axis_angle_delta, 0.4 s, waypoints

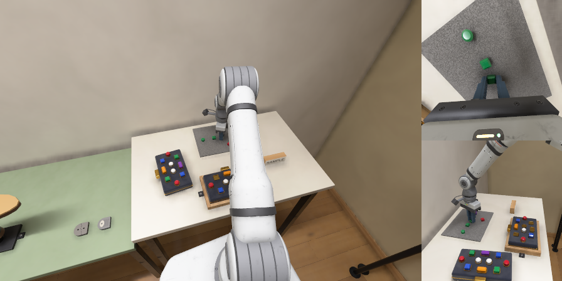R 669 -193 24, 1 -1 -100, 85 -53 2, 20. Base. Camera -1 122 778, 64 -24 -73, -35 -94 0

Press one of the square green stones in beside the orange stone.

position: -0.1 0.0 1.0; gripper: 0.0
base: 0.0 0.0 0.0
